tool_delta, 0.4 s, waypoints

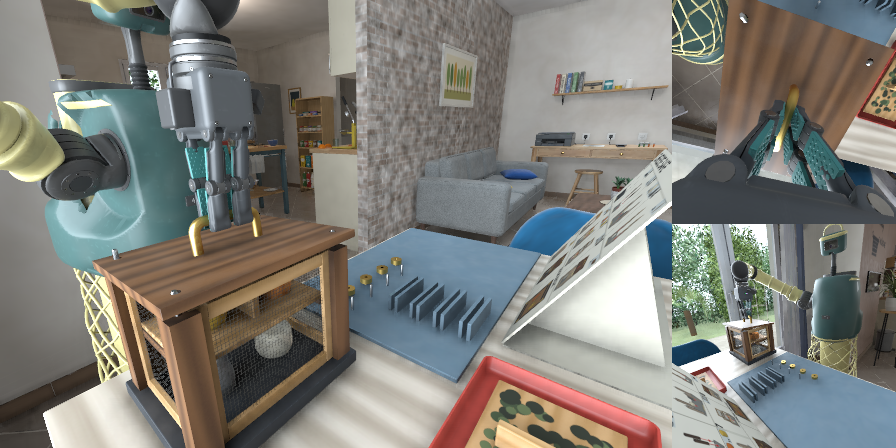R -133 91 363, 0 100 -1, 76 -1 -65, 11. Base. Camera 328, -1 29 96, 100 3 0

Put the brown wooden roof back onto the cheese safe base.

R499500495500500499489 B500500500
